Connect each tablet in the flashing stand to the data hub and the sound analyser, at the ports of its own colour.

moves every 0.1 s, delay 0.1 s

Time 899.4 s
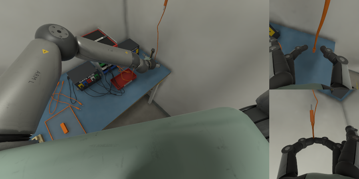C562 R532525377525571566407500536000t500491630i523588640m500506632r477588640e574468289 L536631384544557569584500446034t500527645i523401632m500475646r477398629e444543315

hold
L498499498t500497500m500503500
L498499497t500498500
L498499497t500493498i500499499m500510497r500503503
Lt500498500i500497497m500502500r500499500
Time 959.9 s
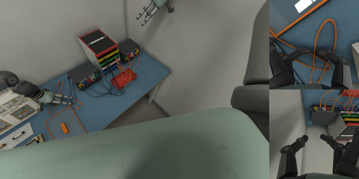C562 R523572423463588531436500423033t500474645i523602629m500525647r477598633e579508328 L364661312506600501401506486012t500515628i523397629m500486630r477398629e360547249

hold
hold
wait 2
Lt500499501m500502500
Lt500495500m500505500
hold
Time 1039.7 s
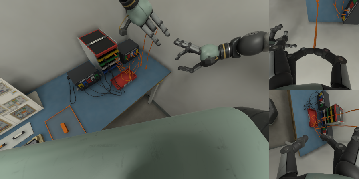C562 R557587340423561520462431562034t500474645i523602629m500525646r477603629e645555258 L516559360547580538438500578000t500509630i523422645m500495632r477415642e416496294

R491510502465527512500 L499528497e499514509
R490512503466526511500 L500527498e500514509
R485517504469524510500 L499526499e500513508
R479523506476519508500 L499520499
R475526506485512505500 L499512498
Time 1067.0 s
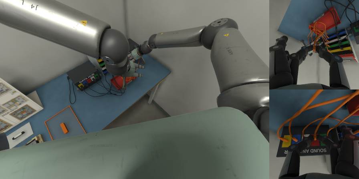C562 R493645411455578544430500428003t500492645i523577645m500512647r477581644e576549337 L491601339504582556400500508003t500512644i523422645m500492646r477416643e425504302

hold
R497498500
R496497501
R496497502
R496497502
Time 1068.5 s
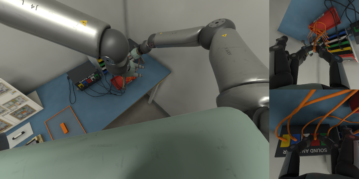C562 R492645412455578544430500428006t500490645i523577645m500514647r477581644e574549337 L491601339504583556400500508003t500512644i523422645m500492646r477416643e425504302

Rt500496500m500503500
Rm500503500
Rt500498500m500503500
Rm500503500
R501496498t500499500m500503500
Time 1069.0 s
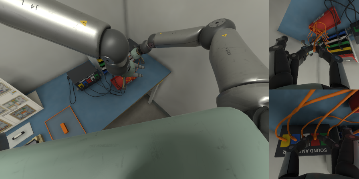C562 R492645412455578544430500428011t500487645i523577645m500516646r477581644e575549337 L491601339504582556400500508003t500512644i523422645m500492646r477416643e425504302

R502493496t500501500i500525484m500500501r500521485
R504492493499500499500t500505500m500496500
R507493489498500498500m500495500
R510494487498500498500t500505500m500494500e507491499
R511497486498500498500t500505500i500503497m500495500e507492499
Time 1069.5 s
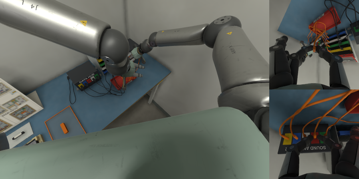C562 R495642409456579543430500428007t500490645i523599632m500515647r477600632e577547337 L491601339505582556400500508003t500512644i523422645m500492646r477416643e425504302

R508502489498500498500m500495500
R505505494498500497500m500494500
R501508497m500494500
R498508500m500498499
R497505502t500506498i500499502m500491496r500499501
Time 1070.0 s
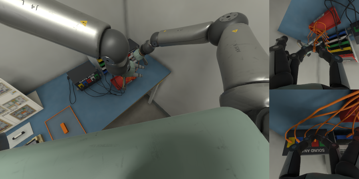C562 R498644405459582540430500428000t500493645i523602629m500509647r477602629e579545336 L491601339504582556400500508003t500512644i523422645m500492646r477416643e425504302

R495501503t500512494i500496503m500483491r500496504
R494499504t500518491i500494505m500475486r500494505
R492497505t500517491i500494505m500475486r500494505
R491496506i500494505r500494505
R491494507i500494505r500494505
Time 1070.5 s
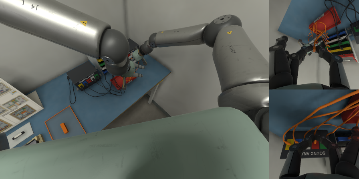C562 R497646407460582540430500428000t500495645i523597633m500507646r477597634e576547337 L491601339504582556400500508003t500512644i523422645m500492646r477416643e425504303

R490493507i500493505r500493505
R489493508i500493504
R490494507i500493504m500476487
Ri500493504r500496502
R491495506i500493504r500496502
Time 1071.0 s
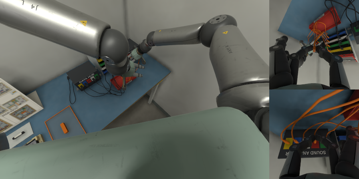C562 R495646409460583539430500428000t500495644i523588640m500507646r477589640e573547338 L490601339504582556400500508003t500512644i523422645m500492646r477416643e424504303

R492496505i500493504r500495503
R497497501i500494503r500495503
R502498497
R501498498
Rr500499500
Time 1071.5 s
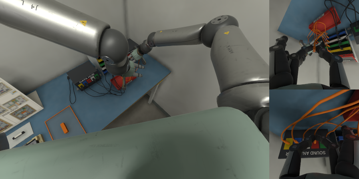C562 R496646408460582540430500428000t500495644i523579645m500507646r477583643e575547337 L490601339505582556400500508003t500512644i523422645m500492646r477416643e425504303

Ri500499500m500475486
hold
R498498500m500476487r500499500
R499498499t500510494i500507497m500482491r500505497
R500498498t500499498i500514492m500495497r500514492
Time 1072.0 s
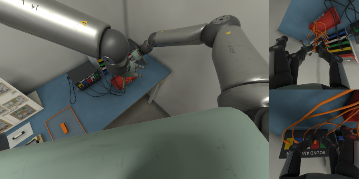C562 R496646408459582540430500428000t500495644i523577645m500507646r477581644e576547337 L491601339504582556400500508003t500512644i523422645m500492646r477416643e425504303

R501496498t500491500i500521487m500504500r500517489
R501494498t500491501m500506501r500517488
R503489497i500511492m500507501
R505483495i500507495m500504501r500508493
R507474494m500501500r500504496e510483497
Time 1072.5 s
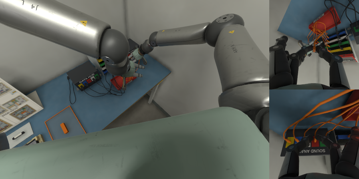C562 R498644407459582540430501428006t500488645i523598633m500511646r477599633e578545336 L491601339505583556400500508003t500512644i523422645m500492646r477416643e425504302

R508468494r500502498e511478496
R509464494
R509462494500500501500r500503497 L499499500500499500500
R508461495501500501500r500503497 L498498502500498500500
R508460497501500501500 L498496504499496500500
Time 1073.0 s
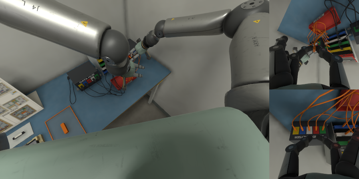C562 R502627404459581541430500428009t500486645i523603629m500513647r477601631e587535334 L491602339504583556400500508003t500512644i523422645m500492646r477416643e426504303

R506457500502499502500e511480492 L497494508499493500500
R505452502502498503500e511479491 L496491513499491500500e505495498
R504449504503498503500e510481491 L495489516499489500500e508489495
R502446506503497504500e509483491 L494488519499487499500e513486494
R501445506503497504500e507483491 L494488521499486500500e513490497
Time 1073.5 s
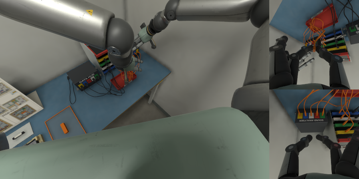C562 R506602405454578543432500427009t500486645i523603629m500513647r477601631e595524328 L489598345496584555400500494003t500512644i523422645m500492646r477416643e428501301

R502447506503497504500e506484492 L494488521499486500500e513496499
R501446506504497504500e504485492 L493488520499486500500e515493497
R501445507504498504500e503486492 L493488521500486500500e519490495
R502446506504498504500e501486494 L494488520501487500500e520494497
R502445506504497504500e500486494 L494488520501487501500e521495498
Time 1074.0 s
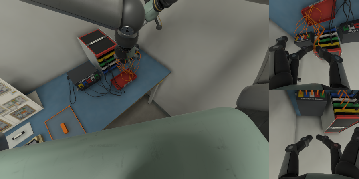C562 R507573410446571545436500423009t500486645i523603629m500513647r477601631e599515323 L485592357482585550405500467003t500512644i523422645m500492646r477416643e437496299

R502446506504497504500e498486495 L493488520501486501500e524496497
R501447506504498504500e496487496 L493490521501486500500e523500500
R501451505503498504500e494488497 L492496522502488501500
R500455505503498504500e493489498 L489504522502489501500
R500466504503498502500 L487514521501491500500
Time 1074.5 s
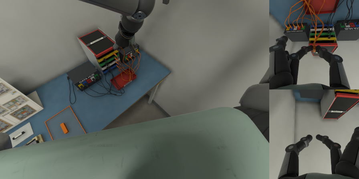C562 R508544414438563547440500420009t500486645i523603629m500513647r477601631e599507319 L481587369469583546417500445003t500512644i523422645m500492646r477416643e448495299

R500476502502499501500 L487520518501494500500
R499485500501500501500 L488524515501497500500
R499491499501500501500 L489526513501498500500
R499496498 L489526510
R500498498 L490525509
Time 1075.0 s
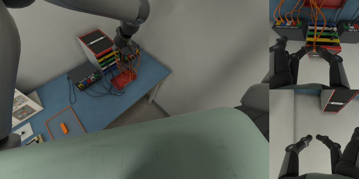C562 R508532416435560548441501419009t500486645i523603629m500513647r477601631e597504318 L475598379464583543423500436003t500512644i523422645m500492646r477416643e451505305

L492519507
L494513504
L496506500
hold
hold
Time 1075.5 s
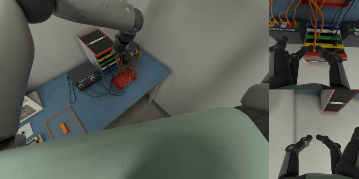C562 R508532416435560548441501419009t500486645i523603629m500513647r477601631e597504318 L471608383464583543423500436003t500512644i523422645m500492646r477416643e450512308

L500499499
hold
hold
L497498500
L496497502
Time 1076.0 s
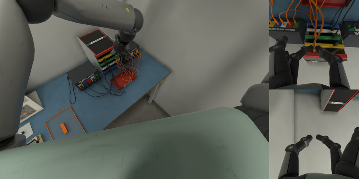C562 R508532416435560548441501419009t500486645i523603629m500513647r477601631e597504318 L471608383464583543423500436003t500512644i523422645m500492646r477416643e450512308

L495496503499500500500
L495497503
L496498503
L496500502
L496501502
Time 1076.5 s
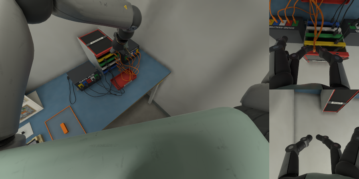C562 R508532416435560548441501419009t500486645i523603629m500513647r477601631e597504318 L469607385464583543423499436003t500512644i523422645m500492646r477415643e450512308

L495501502
L495501502
L496500502
L496499502
L496499502e497508503
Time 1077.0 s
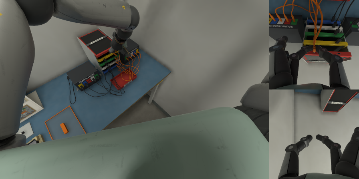C562 R508532416435560548441501419009t500486645i523603629m500513647r477601631e597504318 L468607387464583542423499436003t500512644i523422645m500492646r477415643e449513308

L496499502
hold
hold
hold
L495499501
L494498501
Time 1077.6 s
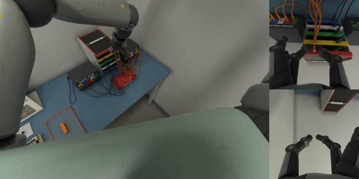C562 R508531416435560548441501419009t500486645i523603629m500513647r477601631e597504318 L467607388464583542423499436002t500512644i523422645m500492646r477415643e448514309

L494497502
L495497501
hold
hold
L495499501
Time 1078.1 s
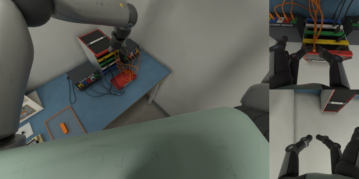C562 R508532416435560548441501419009t500486645i523603629m500513647r477601631e597504318 L466607388464583542423499436002t500512644i523422645m500492646r477415643e447514309

hold
Lm500523488
L495499502t500486494m500524487
L494499503
hold
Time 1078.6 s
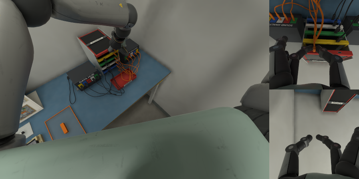C562 R508531416435560548441501419009t500486645i523603629m500513647r477601631e597504318 L466607389464583542423500436002t500512644i523422645m500492646r477415643e447514309

hold
L496499501
L498499499t500489496m500519491r500497498
Lt500496499m500507498r500499499
Lt500501500m500499500r500499500
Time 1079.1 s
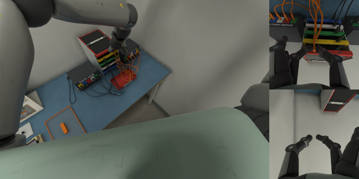C562 R508532416435560548441501419009t500486645i523603629m500513647r477601631e597504318 L466607389464583542423499436003t500512644i523422645m500492646r477415643e447514309

hold
Lr500498499
Lt500501499m500500499
Lt500502500i500497499m500498500r500498499
Lt500502500r500498499
L500498498m500499500
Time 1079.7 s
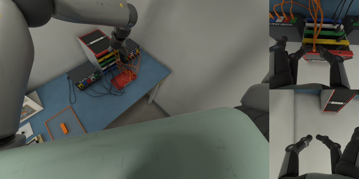C562 R508532416435560548441501419009t500486645i523603629m500513647r477601631e597504318 L466607389464583543423499436008t500514644i523421645m500488646r477414642e447514309

L501496497i500493496m500498500r500495496
L502493496t500500501i500478485m500501500r500484487
L504492493t500497501m500504500
L507492489501500500500
L509494486t500496500m500505500
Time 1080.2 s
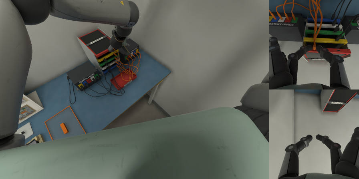C562 R509532416435560548441501419009t500486645i523603629m500513647r477601631e597504318 L468604387464583543423500436007t500514645i523400632m500489646r477405635e447513308

L509497485501500501500t500495500m500505500
L506502488t500495500
L504506492501501500500t500495500m500504500
L500508497t500499500m500501500
L498508500500500500500t500495498i500501501m500508497r500496497
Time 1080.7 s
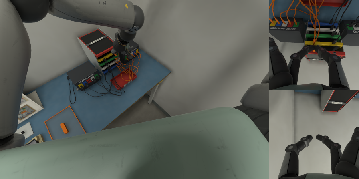C562 R508532416435560548441501419009t500486645i523603629m500513647r477601631e597504318 L472605382464582545423500437000t500509645i523398629m500494647r477402633e448511308

L496506501t500489495i500504503m500517492r500499499
L495502503t500484492i500507506m500525486r500503502
L493500504t500483491i500507505m500525485r500506505
L490500504i500506505m500524486r500506505
L489499505i500506505r500507505
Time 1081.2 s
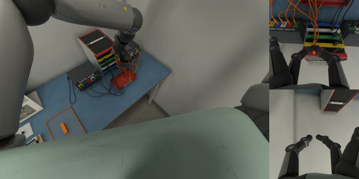C562 R508531416435559548441501419009t500486645i523603629m500513647r477601631e597504318 L470607383464582544423500437000t500508645i523404635m500496646r477404635e448513309

L489498506i500507504
L487498508t500485492i500506504m500523487
L485497509t500489495m500517491r500504502
L485497509t500493497i500504502m500511495
Lt500495498i500501500m500507497r500501500
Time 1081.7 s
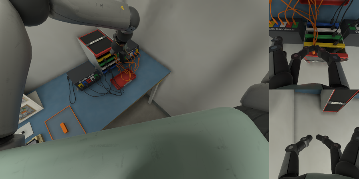C562 R508531416435559548441501419009t500486645i523603629m500513647r477601631e596504319 L468607385465583544422500437000t500508644i523412640m500496646r477412640e445514310

L488501506i500498499m500509497r500498498
L489501505t500494497m500510496r500497498
L495500502t500492497m500511496e507500500
L500499499i500498499m500513495
L500499499t500491496i500498498m500514494r500501500
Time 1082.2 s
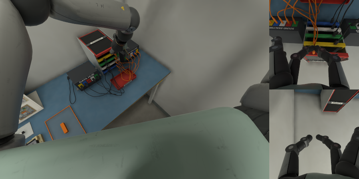C562 R508532416435559548441501419009t500486645i523603629m500513647r477601631e596504319 L469608385464582544422500437000t500508645i523410639m500496645r477411639e446514309

L498499499t500490495i500497498m500515493r500502501
Lt500489495m500516492r500502502
Lt500488495m500517492r500502502
hold
L497499500t500493496i500497498m500512494r500498499
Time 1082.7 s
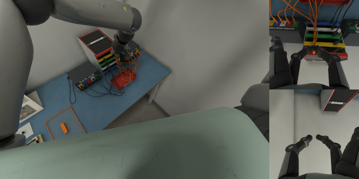C562 R508532416435559548441501419009t500486645i523603629m500513647r477601631e597504318 L470607384464582544423500437000t500508645i523407637m500496646r477413641e448513309

L498499499t500500499i500496496m500501499r500490493
L499497498t500506500m500493501r500485489
L499495497i500496497m500491501r500487490
L501489496m500491501
L503483495i500495496
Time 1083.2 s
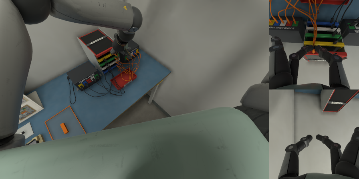C562 R508532416435560548441501419009t500486645i523603629m500513647r477601631e597504318 L470606383463582544423500436005t500512645i523406636m500490646r477399631e448512308

L505475494i500496497m500498500
L506468492i500496496m500501500
L509466488499499499500
L512467484i500496496e511477487
L516469479e517473483
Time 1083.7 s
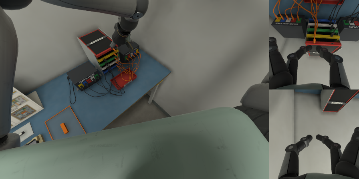C562 R509532416435560548441501419009t500486645i523603629m500513647r477601631e597504318 L475591379464582544423500436009t500514645i523400632m500487647r477398629e448505305

L519472474e516478484
L521478473e516481484
L518485476e516484485
L512491482
L508494488
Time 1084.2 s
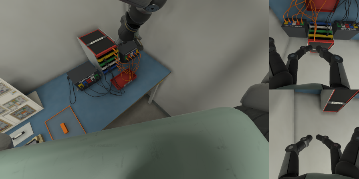C562 R508532416435559548441501419009t500486645i523603629m500513647r477601631e597504318 L485579367464582544423500436008t500514645i523398629m500488647r477398629e456491295

L503497494
hold
hold
L499499498
hold
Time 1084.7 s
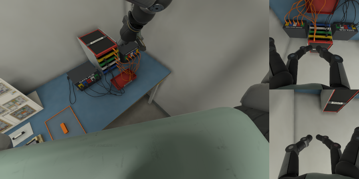C562 R508532416435560548441501419009t500486645i523603629m500513647r477601631e597504318 L486579365464582543423500436008t500514645i523398629m500488647r477398629e457490294

Rt500491503m500509503
Rt500471506m500528506
Rt500455504m500548503
Rt500449498m500552497
Rt500462495m500538494
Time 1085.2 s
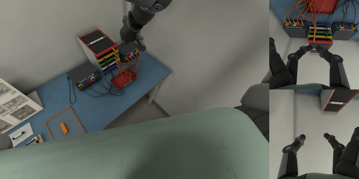C562 R508532416435560548441501419070t500458651i523603629m500546653r477601631e597504318 L486578365464582543423500436008t500514645i523398629m500488647r477398629e457490294

Rt500474494m500520495
hold
hold
hold
B500501506
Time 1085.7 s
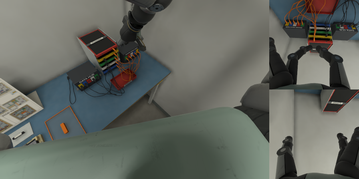C562 R508532416435560548441501419126t500425646i523603629m500574647r477601631e597504318 L486578365464582543423500436008t500514645i523398629m500488647r477398629e457490294

B501502516
B502504528
B503506539
B504507549
B505508558
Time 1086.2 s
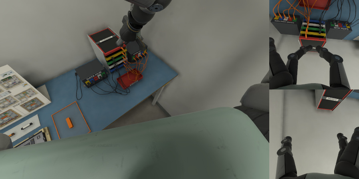C562 R508532416435559548441500419126t500424645i523603629m500574647r477601631e598504316 L486578365463582543423500436008t500514645i523398629m500488647r477398629e458490295

B505509564
B505511570
B505511573
B505511576
B505511577
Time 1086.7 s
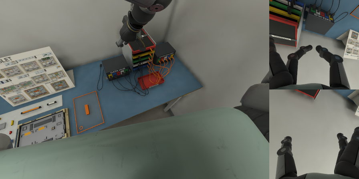C562 R508532416435560548441501419126t500424645i523603629m500574647r477601631e600504315 L486579365464582543423500436008t500514645i523398629m500488647r477398629e460490295

B506511576
B505510573
B505509566
B504509560
B504508552
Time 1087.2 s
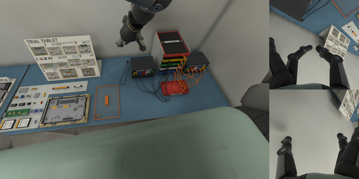C562 R509532416435560548441501419126t500424645i523603629m500574647r477601631e600504315 L487579365464582543423500436008t500514645i523398629m500488647r477398629e460490294

B503506543
B503504532
B502503521
B501502510
hold
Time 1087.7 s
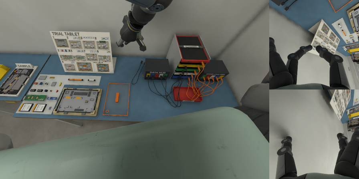C562 R509532415436560548441501419126t500424645i523603629m500574647r477601631e598504317 L487578365464582543423500436008t500514645i523398629m500488647r477398629e458490294

hold
hold
hold
hold
R497506495497502500500t500502500m500497500r500502498 L493499496500501500500t500503500m500497500
